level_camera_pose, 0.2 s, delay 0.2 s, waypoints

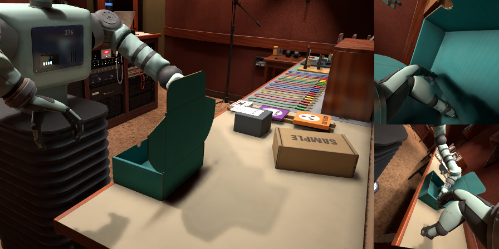R -267 295 627, 15 99 -8, 76 -7 64, 62, tips 12 3 104, 18 77 105, 4 76 105. L 1 438 748, 29 94 -17, 57 -3 82, 79, tips 13 6 105, 17 -85 106, 4 -85 105. Base. Camera 1278, 2 36 93, 100 -4 0
R433574407515599492576493564062t500500500i500500500m500500500 L500609437529594483557497582079t500500500i500500500m500500500 B500500500

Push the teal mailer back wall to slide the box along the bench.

Ri500501499 L505610434529594483558497582079i501501501
